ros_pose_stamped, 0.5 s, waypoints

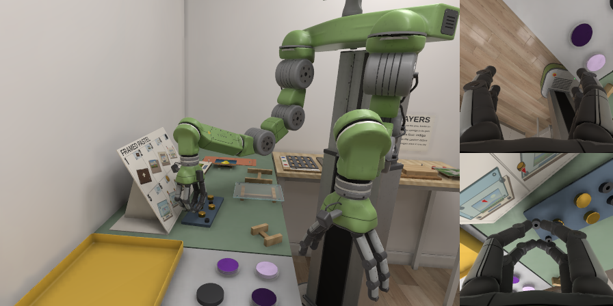R 535 -103 59, -3 7 -100, -92 -40 0, 11, tips 18 -13 146, 18 13 146, -18 6 144, -18 -7 144. L 411 393 139, 0 0 -100, 17 -98 0, 126, tips 18 74 147, 18 -74 147, -18 -74 147, -18 74 147. Base. Camera 823 708 478, -44 -86 -26, -89 45 4
right_pose: {position: {x: 0.5352, y: -0.1034, z: 0.0595}, orientation: {x: -0.837, y: 0.546, z: 0.031, w: 0.022}}
right_gripper: {position: 0.0105}
right_thumb: {thumb_x: 0.0185, thumb_y: -0.0132, thumb_z: 0.1464}
right_index: {index_x: 0.0184, index_y: 0.0134, index_z: 0.1461}
right_middle: {middle_x: -0.0184, middle_y: 0.0056, middle_z: 0.1445}
right_ring: {ring_x: -0.0184, ring_y: -0.0071, ring_z: 0.1443}
left_pose: {position: {x: 0.4113, y: 0.3934, z: 0.1385}, orientation: {x: -0.996, y: -0.087, z: -0.001, w: 0.001}}
left_gripper: {position: 0.1261}
left_thumb: {thumb_x: 0.0184, thumb_y: 0.0740, thumb_z: 0.1466}
left_index: {index_x: 0.0184, index_y: -0.0741, index_z: 0.1465}
left_middle: {middle_x: -0.0184, middle_y: -0.0741, middle_z: 0.1465}
left_ring: {ring_x: -0.0184, ring_y: 0.0741, ring_z: 0.1465}
base: {forward: 0.0000, left: 0.0000, turn_left: 0.000}

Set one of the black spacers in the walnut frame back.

right_pose: {position: {x: 0.4708, y: -0.1386, z: 0.0933}, orientation: {x: -0.805, y: 0.592, z: 0.030, w: 0.023}}
right_gripper: {position: 0.0000}
right_thumb: {thumb_x: 0.0184, thumb_y: -0.0065, thumb_z: 0.1440}
right_index: {index_x: 0.0184, index_y: 0.0046, index_z: 0.1428}
right_middle: {middle_x: -0.0184, middle_y: 0.0019, middle_z: 0.1428}
right_ring: {ring_x: -0.0184, ring_y: -0.0029, ring_z: 0.1427}
left_pose: {position: {x: 0.4111, y: 0.3935, z: 0.1386}, orientation: {x: -0.996, y: -0.087, z: -0.001, w: 0.001}}
